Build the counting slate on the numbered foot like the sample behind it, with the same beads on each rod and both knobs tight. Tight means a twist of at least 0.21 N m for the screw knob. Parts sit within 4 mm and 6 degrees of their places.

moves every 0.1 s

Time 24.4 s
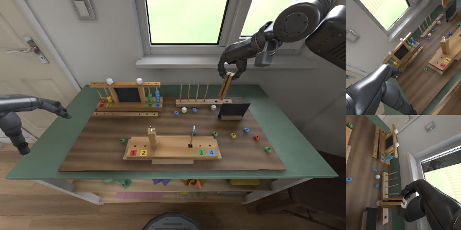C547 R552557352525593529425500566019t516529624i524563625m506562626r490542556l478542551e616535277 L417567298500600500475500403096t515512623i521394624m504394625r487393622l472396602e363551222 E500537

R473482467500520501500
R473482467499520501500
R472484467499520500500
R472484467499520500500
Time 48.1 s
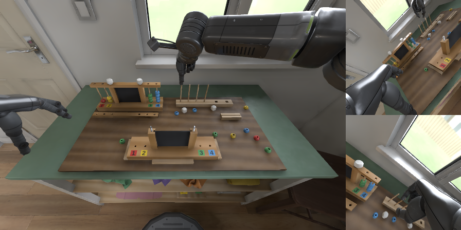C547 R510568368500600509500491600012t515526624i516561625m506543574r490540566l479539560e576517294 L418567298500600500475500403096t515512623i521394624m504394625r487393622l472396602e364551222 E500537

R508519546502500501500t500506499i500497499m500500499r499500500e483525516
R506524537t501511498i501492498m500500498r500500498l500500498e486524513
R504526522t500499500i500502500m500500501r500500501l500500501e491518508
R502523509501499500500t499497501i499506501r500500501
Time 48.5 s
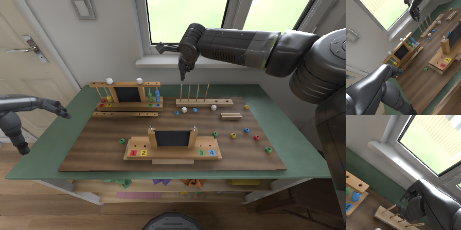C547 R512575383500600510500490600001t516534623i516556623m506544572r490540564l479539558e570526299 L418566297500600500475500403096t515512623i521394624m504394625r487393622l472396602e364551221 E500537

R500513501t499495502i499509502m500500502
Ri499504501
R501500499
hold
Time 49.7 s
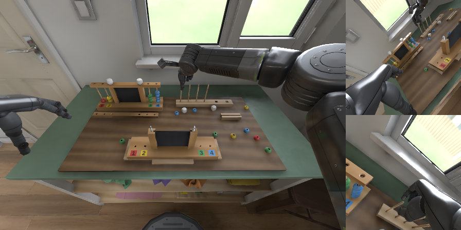C547 R512588384500599510499490599010t515529625i515564625m506544574r490540566l479539560e571531301 L418567297500600500475500403096t515512623i521394624m504394625r487393622l472396602e364551221 E500537

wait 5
R501498499
hold
hold
R501498499t500506500i500496500
hold
Rt500506500i500496500
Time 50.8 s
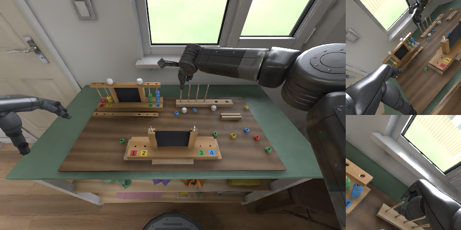C547 R512588384500599510499490599004t515533625i515562625m506544574r490540566l479539560e571531301 L418567297500600500475500403096t515512623i521394624m504394625r487393622l472396602e364551221 E500537

Rt500505500i500496500
Rt500505500i500496500
Rt500505500i501495500
Rt500505500i501495500
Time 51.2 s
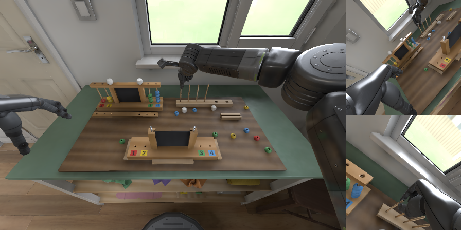C547 R512588384500599510499490599000t515539625i516557626m506544574r490540566l479539560e571531301 L418567297500600500475500403096t515512623i521394624m504394625r487393622l472396602e364551221 E500537

Rt500503499i500499499
Rt501506498i501495498m500500498r500500498l500500499
Rt501507497i501494497m500500497r500500497l501500497
R501496499t501507498i501493498
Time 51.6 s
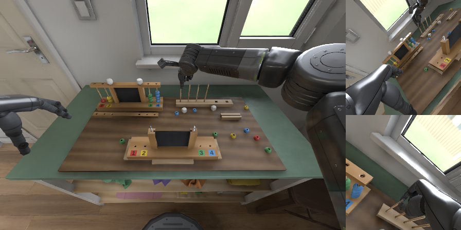C547 R512588384500599510499490599000t515541624i516557625m506544573r490540565l479539559e571531301 L418567297500600500475500403096t515512623i521394624m504394625r487393622l472396602e364551221 E500537

R501489499i501493498m500500497r500500497
R501480498500501500500m500500497r500500497l500500498
R502472495500502500500i501493498m500500497l500500498
R503468485500505500500t501507498m500500497r500500497l500501498e504478492 Le500501500
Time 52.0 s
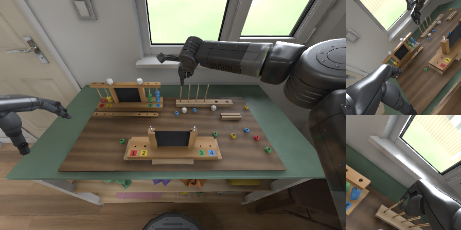C547 R512582383500599510500490599000t515540625i516556625m506544569r490540561l479539556e571528300 L418567297500600500475500403096t515512623i521394624m504394625r487393622l472396602e364551221 E500537

R507467470501507500500m500500497l501501498e512470486
R511471456501510500500m500500497r500501498l501501498
R513477448500511500500
R514484444500511500500
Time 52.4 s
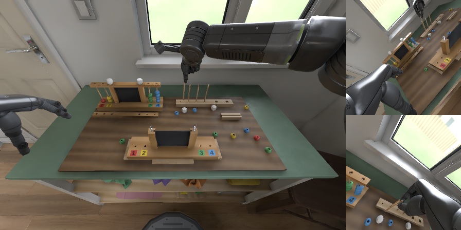C547 R515570369501599512512488599000t515540625i516556625m506544566r490541559l479540553e578517294 L418567297500600500475500403096t515512623i521394624m504394625r487393622l472396602e364551222 E500537

R514488442499511499500m500500499r500501499l500501499e518476480
R514491441499511499500e515477480
R514493441499511499500e513479480
R514496441500511499500r499501499e512483482
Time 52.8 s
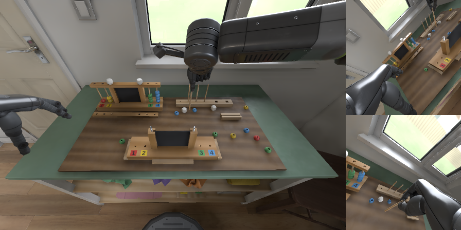C547 R521566346504599512526488596000t515540625i516556625m506544565r490541558l479541553e585508286 L418567298500600500475500403096t515512623i521394624m504394625r487393622l472396602e364551222 E500537

R514499441499511499500e510484483
R514503442499511500500e507486485
R514508442499511500500e504489488
R512514449499510499500e499492493
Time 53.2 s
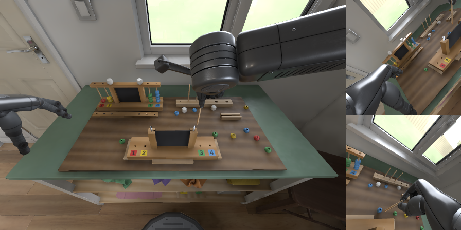C546 R526567324505599511540487591000t515540625i516556625m506544565r490542558l479541552e588502279 L418567298500600500475500403096t515512623i521394624m504394625r487393622l472396602e363551222 E500537

R510520460499509499500
R506524475499507499500
R503524488499504500500
R501518496
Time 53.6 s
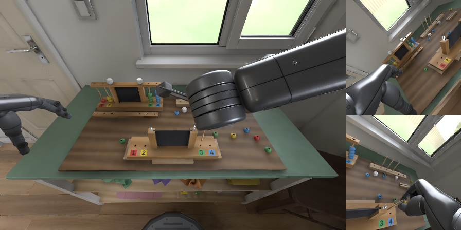C547 R529576312507599511549487586000t515540625i516556625m506544565r490542558l479541552e586502281 L418566297500600500475500403096t515512623i521394624m504394625r487393622l472396602e364551222 E500537

hold
hold
R501499500
hold
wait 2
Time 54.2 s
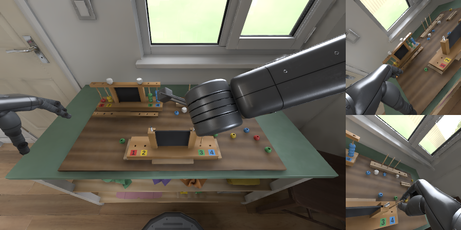C547 R529578312507599510549488586000t515540625i516556625m506544565r490542558l479541552e586503282 L418566297500600500475500403096t515512623i521394624m504394625r487393622l472396602e364551222 E500537

R501500500
hold
R501500500
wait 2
R500500497
R499501495
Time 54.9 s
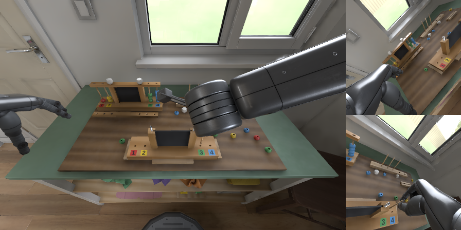C547 R528579312507599510549488586000t515540625i516556625m506544565r490542558l479541552e586504282 L418566297500600500475500403096t515512623i521394624m504394625r487393622l472396602e363551222 E500537

R499501495
R500502497
R501503499
R501504500
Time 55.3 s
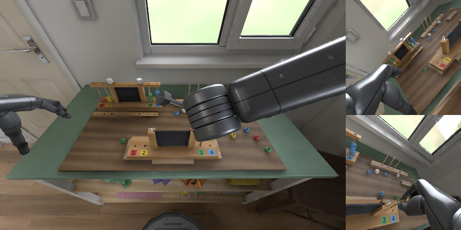C547 R528580311507599510549488586000t515540625i516556625m506544565r490542558l479541552e585504282 L418566297500600500475500403096t515512623i521394624m504394625r487393622l472396602e364551222 E500537

R501504500
R501505499
R503506500500500501500
R504507501499500503500
